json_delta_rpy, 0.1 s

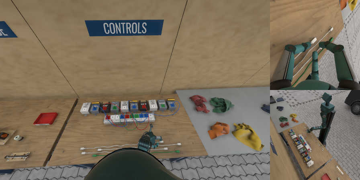R 295 -233 60, -5 -71 -71, -89 -29 36, 27, tips 0 -22 152, 19 11 153, -19 11 152. Base. Camera 110 -13 876, 69 -11 -72, -16 -99 0

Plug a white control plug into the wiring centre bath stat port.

{"arm": {"position": {"x": -0.3, "y": -6.6, "z": -5.0}, "rotation": {"roll": 0.0, "pitch": 0.0, "yaw": -1.2}}}
